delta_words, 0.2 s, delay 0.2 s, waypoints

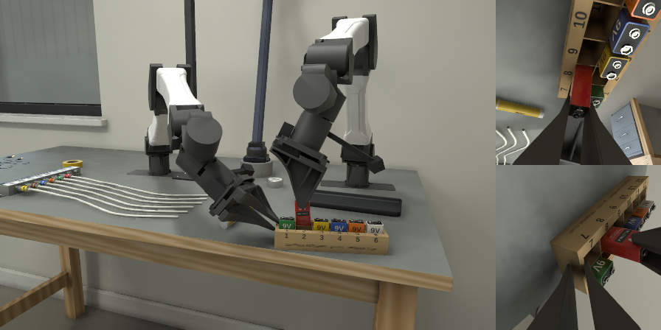R 46 241 645, 73 60 -33, 62 -78 -5, 13. L 99 201 644, -43 90 -5, -10 -11 -99, 16. Camera 1074, 0 21 98, 100 0 0

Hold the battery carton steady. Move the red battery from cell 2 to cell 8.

R right 0 tipaway 0 close 1 L right 4 down 17 near 6 tipaway 6 tipleft 4 close 10
